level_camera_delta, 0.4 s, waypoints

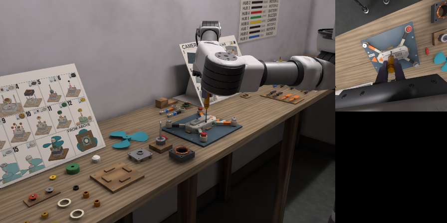R 141 361 1102, 0 100 0, -77 0 -63, 17. Base. Camera 504, 0 36 93, 100 0 0

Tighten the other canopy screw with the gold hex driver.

R500504500500560500491
